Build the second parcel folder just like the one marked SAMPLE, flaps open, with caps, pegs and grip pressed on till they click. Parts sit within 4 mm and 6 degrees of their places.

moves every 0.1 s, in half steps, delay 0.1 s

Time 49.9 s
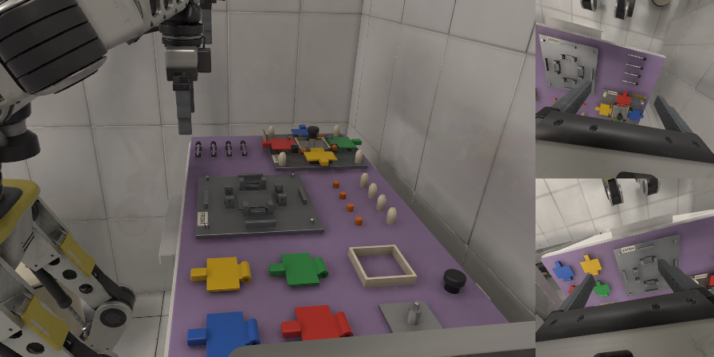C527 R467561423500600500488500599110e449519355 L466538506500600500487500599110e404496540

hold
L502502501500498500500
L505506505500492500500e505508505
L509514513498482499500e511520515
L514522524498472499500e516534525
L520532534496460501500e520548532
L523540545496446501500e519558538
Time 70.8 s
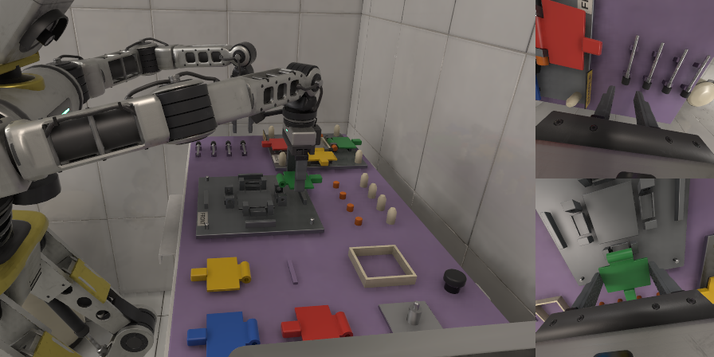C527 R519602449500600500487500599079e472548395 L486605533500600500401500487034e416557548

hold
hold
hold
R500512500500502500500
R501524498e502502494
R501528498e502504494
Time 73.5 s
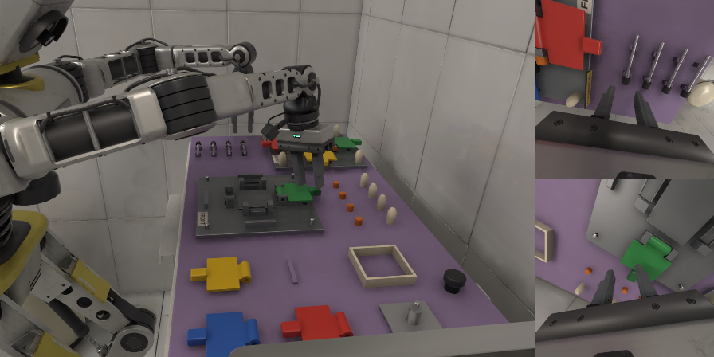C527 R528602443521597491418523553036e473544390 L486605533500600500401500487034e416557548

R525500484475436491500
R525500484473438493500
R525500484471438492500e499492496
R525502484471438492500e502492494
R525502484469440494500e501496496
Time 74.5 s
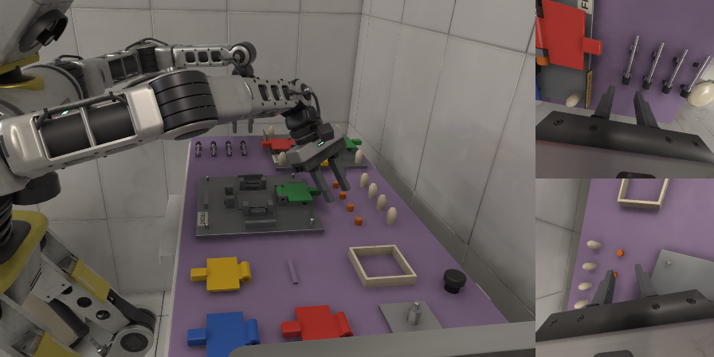C527 R542604434551583478434521428036e473544388 L486605533500600500401500487034e416557548

R518516488463452499500
R512514493469460500500
R510510494477474500500
R507506498486486498500
Re497494505
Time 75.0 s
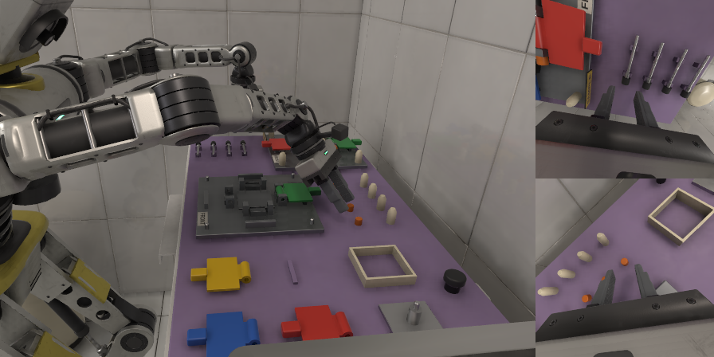C527 R546607432559577475460501408036e474546388 L486605533500600500401500487034e416557548

hold
hold
hold
R512516495499500502490 L501520498500500500493
R523532490 L501540498502502501500
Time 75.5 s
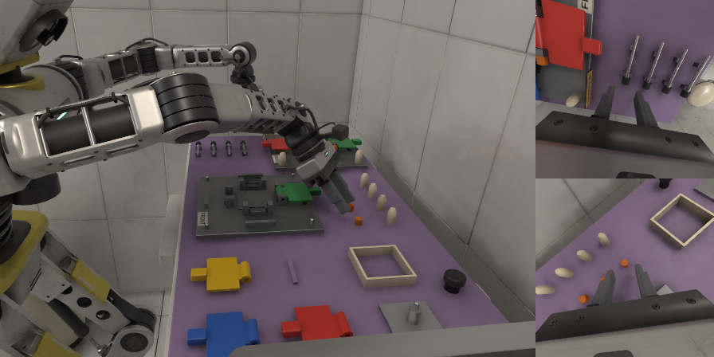C527 R546607432559576475461500408036e473546389 L486605533500600500401500487033e416558548

R523534490 L501540498
R517522492 L501528498
R509510496 L500516500
R504504499500500500474 L500506500500500500483
hold
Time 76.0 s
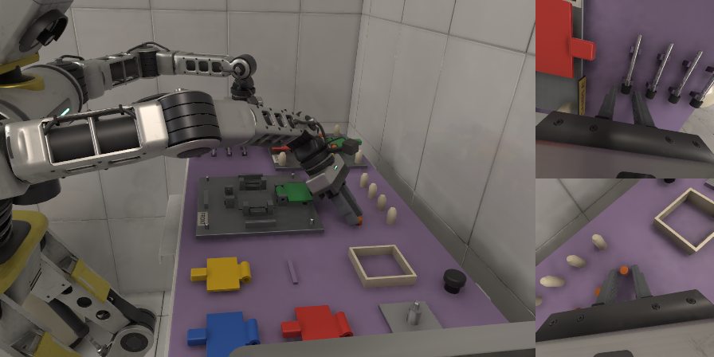C527 R551614430559577475461499408014e474551390 L486613532500600501401500488015e416560548

hold
hold
hold
L499500502500500500490
hold
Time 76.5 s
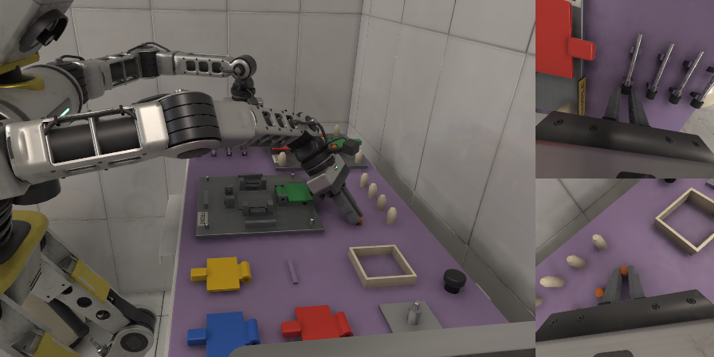C527 R551614430559577475461500408013e474551390 L486613532500600501401500488014e416560548

L500500500
R498498499502500501500 L501496498
R496480499504500501500 L501476498
R494462500510502503500 L504458493499500498500
R476466504529508508500 L516462463501500490500
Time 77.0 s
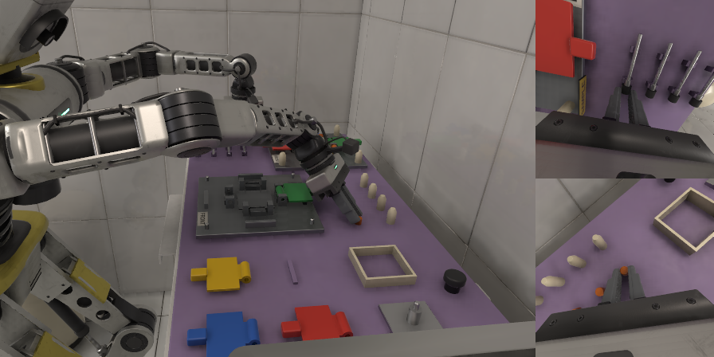C527 R550611430558578477461501408013e474548388 L486609532500600500401500488014e416558548

R459484506550516515500 L528478431503500482500e514488493
R453492506559520520500e505474410 L538488411504500476500
R450494508560520522500e503486410 L541494405503500474500
R448496509559520526500e501504409 L540498403503500474500
R448498507559520528500e498514413 L540498401503500474500
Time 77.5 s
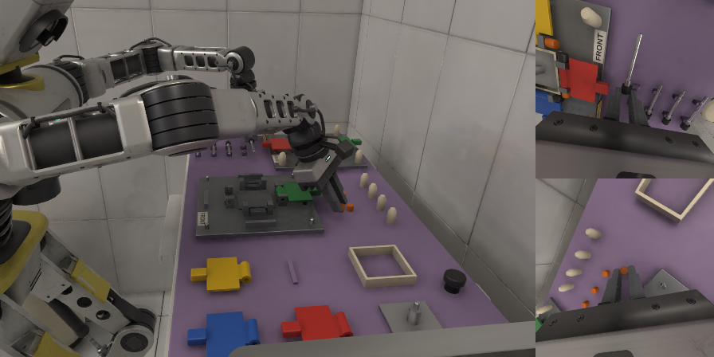C527 R537606432542590514442538428013e476543365 L496605509522598503403522488014e423556545

R451498506558522530500 L542498402503500474500
R450496508555522533500 L539498405503500474500
R450496508552520536500 L535500414502500478500
R448498507552518538500 L529504427501500482500
R448498507551516540500e483548438 L520520456501500488500
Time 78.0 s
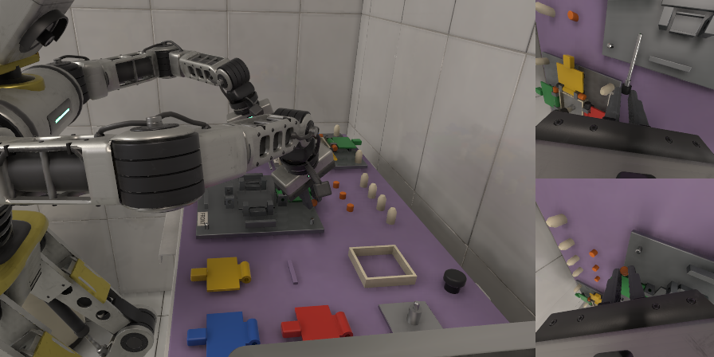C527 R525605433523584550419545462013e473553344 L505604486541591506410541489014e437557536

R453496506550516540500e481548445 L509530480502500494500
R459500506540512535500e482548458 L503524488
R468510504530508528500e483544469 L501512488
R481516503518504517500
R489520501508502508500 L501500498
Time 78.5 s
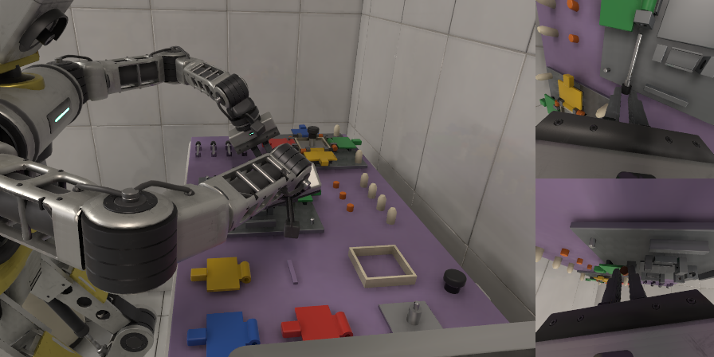C527 R514606435506564577404526487013e469564334 L507609480545589506412545489014e439559534

hold
R500504500
hold
hold
L500498492
L502496486501500498500
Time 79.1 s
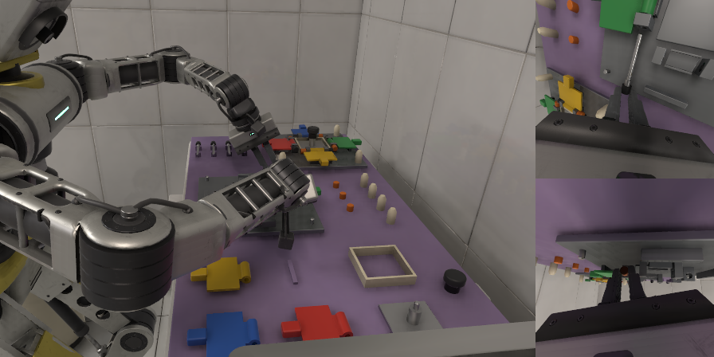C527 R513609435506562578404524488013e469566333 L507609479545589506411545489014e440559533

L503498482
L501500482
L503500482
L502500484
hold
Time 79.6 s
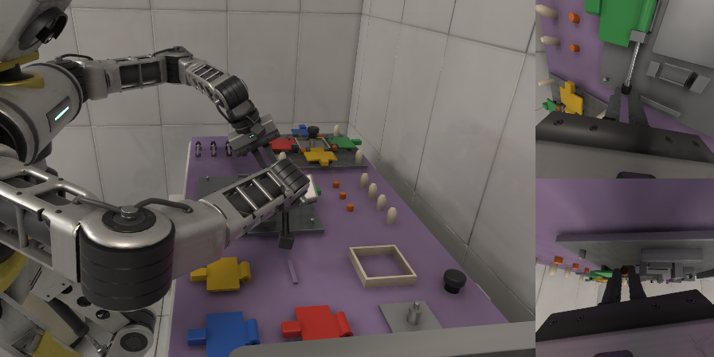C527 R513609435506562578404524488013e469566334 L508609474545589506412546489014e443559530

hold
L500500500
hold
L501500498
L502500484498502499500
L504500470
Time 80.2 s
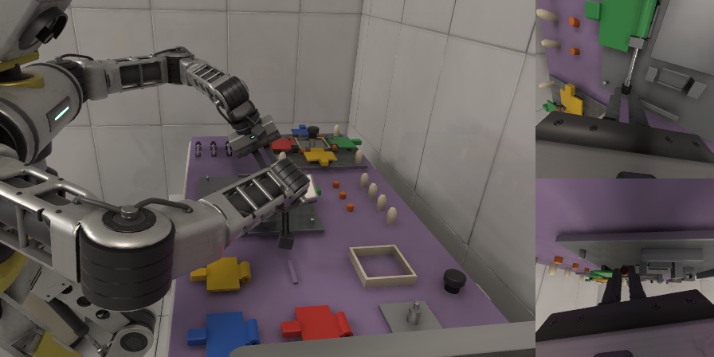C527 R513608435506563578404524488013e469566334 L508609473546589506412546489014e444559529

L503500464
L503500464
L505500466
L506500470
L503500472
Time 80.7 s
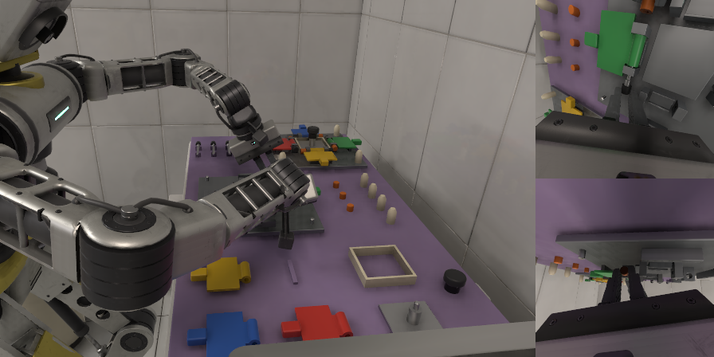C527 R513609435506563578404524488013e469566334 L510609462546589505412546489014e449559523

L502500476
L502500486
hold
hold
R499500504
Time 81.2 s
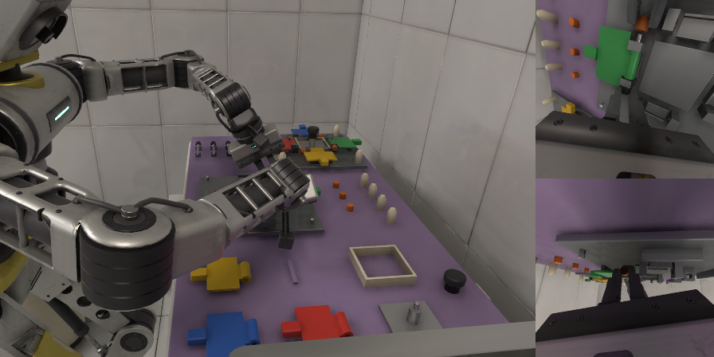C527 R513608435506563578404524488013e469566334 L510609460546589506412546489014e451559520

R499502510
R499502512
R499500510
R500500508
hold
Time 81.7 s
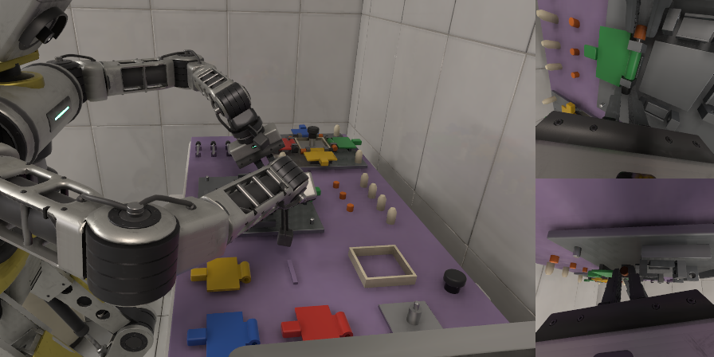C527 R513609438505563578404524488013e470566335 L510609460546589506412546489014e451559520

R499500502
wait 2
R499500502500500500510
R499500502502500501505
hold
R501500498500500500500
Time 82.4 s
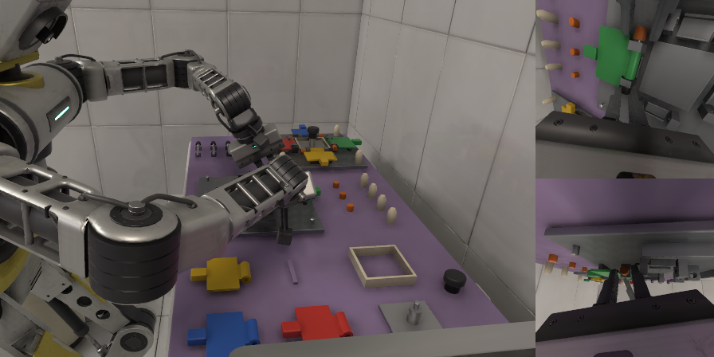C527 R512609438505562578404524488018e470566336 L510609460546589506412546489014e451559520

L501500498499500502510
L501500498499500502506
hold
hold
R500492492
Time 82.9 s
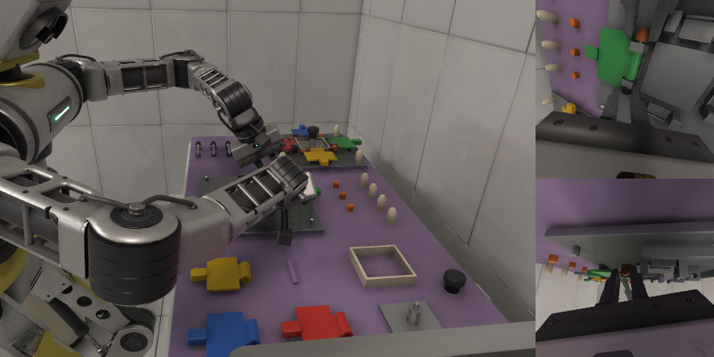C527 R513609438505562578404524488018e470566335 L510609460545589506412545489019e451559520

R498480475
R494458467496506507500 L496490499502502501500
R492438469489516520500 L496470501503506503500
R491422473482526528540e495424495 L498460499506520508500
R490416475476532535540e495412505 L503472495515538514500
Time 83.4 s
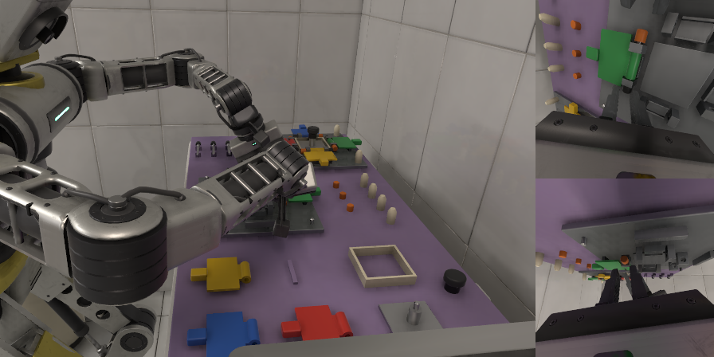C527 R511598431506567574401514495018e467555331 L510605460544590505411544494020e451556520

R483420469473536539540e490414508 L504486486522554520540
R475432454473542539540 L503490480521560522540
R465452437472546536540 L503494480519562522540
R457476420472548534514 L503498480517562521540
R453494409471550532500 L503500480515562522524
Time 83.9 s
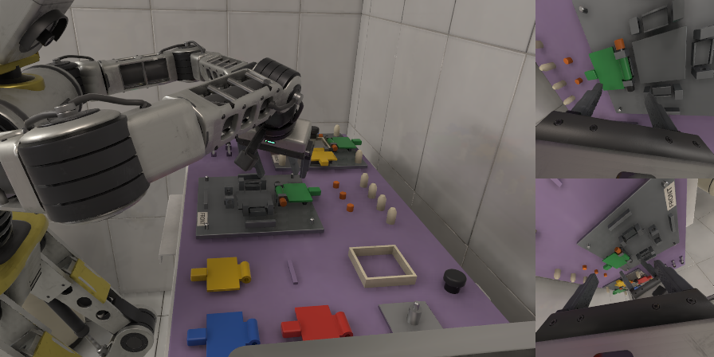C527 R504580418504585553407483534101e461537328 L511601456528596503415523548095e455553512

R451500404472550528500e455472459 L503502480511564521500
R451510411471552523500 L503504482509566519500
R455524420471554523500 L502506484508566519500
R466548433470556519500 L505508483503562519500
R476572450469556517500 L504510485501558519500
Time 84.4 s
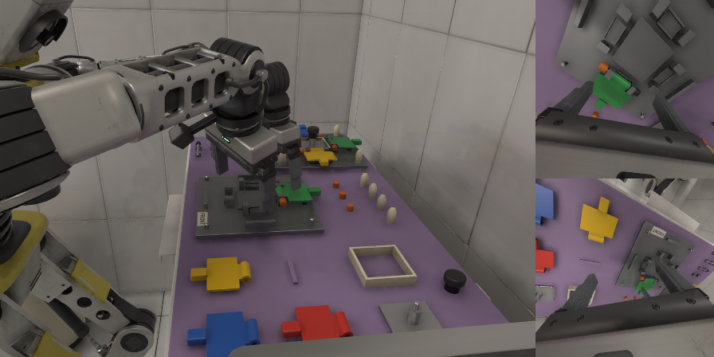C527 R491585393503597523446481582101e451532319 L512602450508600500461503592105e459553503

R482586466472552513500e511494513 L501510488500548515500
R488588476475548508500 L502506492500534508500
R490572483480540505500 L501502496501518504500
R492548490485526502500
R497526495492514500500 L500500500500502500500
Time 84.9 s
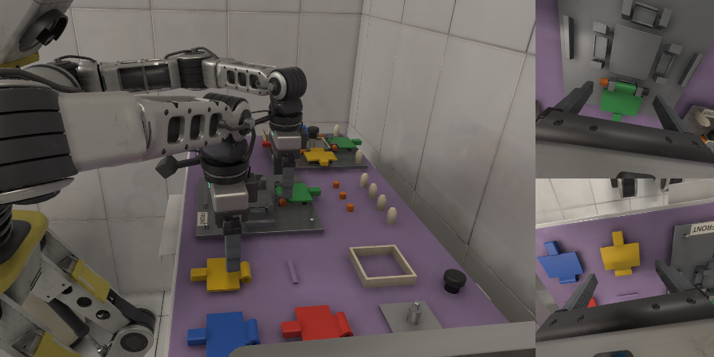C527 R487604386500600503483497599101e455532323 L512604448500600500488500599105e461554498

hold
hold
R500500500500500500500
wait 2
L500514500
L500526500500498500500
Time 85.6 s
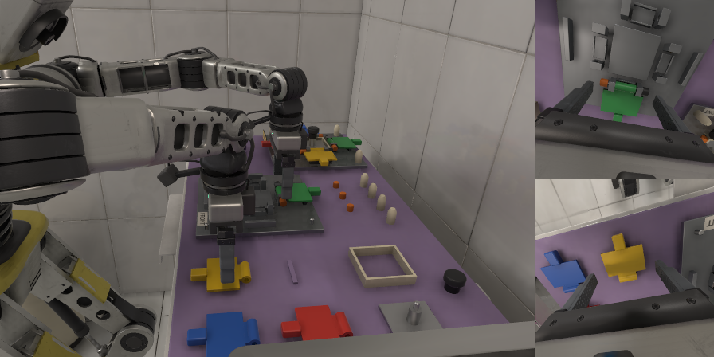C527 R487606386500600500487500599101e456532324 L512604448500600499488501599105e461555499

L501526502
L501520502
L500512500
L500504500500500500467
L500502500
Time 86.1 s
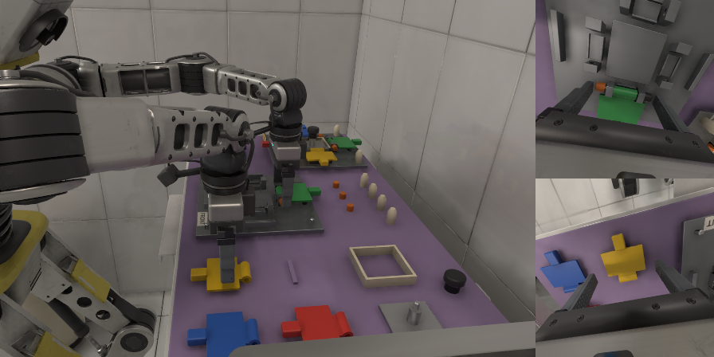C527 R487606386500600500487500599101e456532324 L512610448500600500487500599102e461557499

hold
hold
hold
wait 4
R500522500500500500493 L500502500500500500512
R502542501
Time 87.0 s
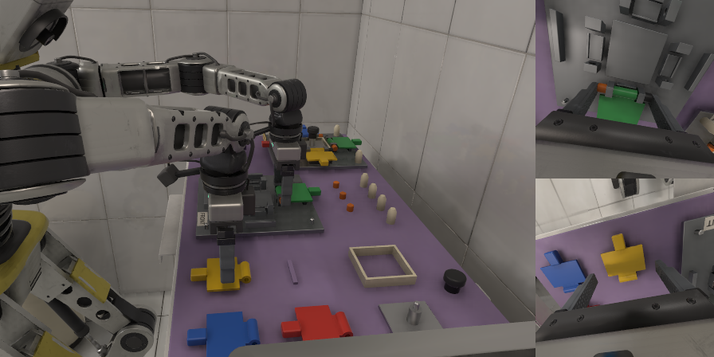C527 R487608386500600500487500599094e456533324 L512610448500600500487500599098e461557499

R502542501
R500530500e509524498 L500496500
R500516500e505520497 L500478500500498500500
R500504500500500500480e502506501 L497456505502494501500
Re500502500 L490438524506482500500
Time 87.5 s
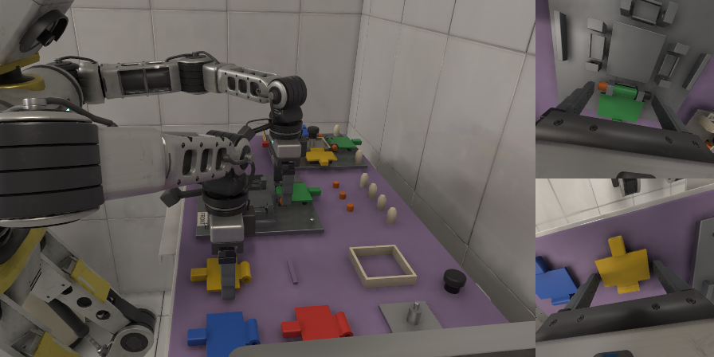C527 R487615386500600500487500599079e458538324 L511603449500600501484499599101e460555499

L479434548510466501460
L467452570513454499460
R500496500500500500494 L460476589515450498460
R499478502 L456492598515448498472e462482573
R502460507500494500500 L456498598513450497500
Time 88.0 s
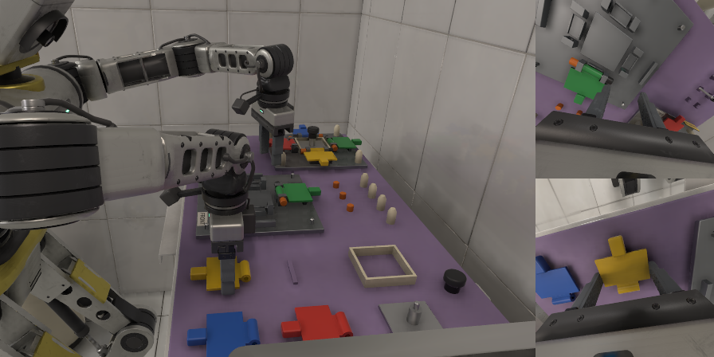C527 R487613386500600500487500599079e458537324 L503595469499599512446489584033e453548514

R508460523500472500500 L456498596514452495500
R514470543500450500500 L456500596516452494500e451480562
R517480554499438502500 L456500598516450494500e446476558
R518486556500434500500 L454500597515450491500
R520490559500434500500 L454500597515452489500
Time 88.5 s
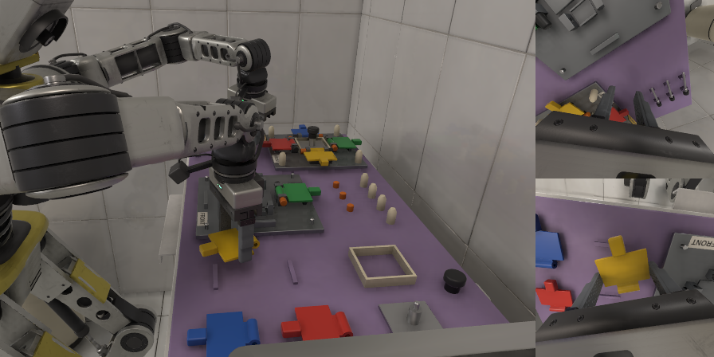C527 R492605399500600500439500579079e463535333 L489594499497597526411486544033e439544531

R520490559500432500500e528498553 L456500596517454490500
R520490559500432500500e524498552 L456504596518452488500
R520490557501432498500e522504549 L457512594516452486500
R518490556501432498500e520506551 L462528583516454486500
R518490556500434500500e519508553 L470542567516458486500
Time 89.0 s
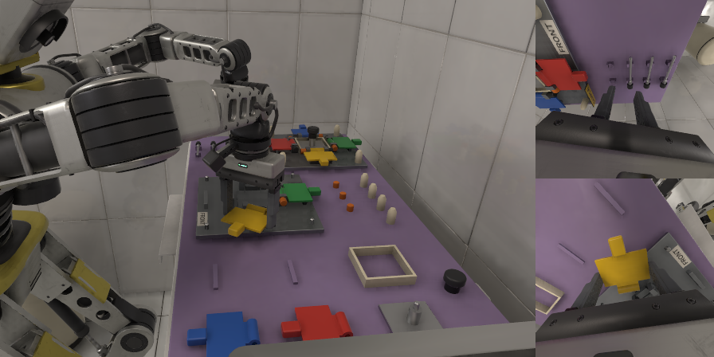C527 R497602415500600499404500526079e470536348 L478599523495592539400495499033e423547544

R519490555502438501500e517508552 L481540542511470488500
R516492548502444501500 L490530522506484493500
R510502534500458500500 L496514509503492497500
R507510520500476500500
R504508509501490498500
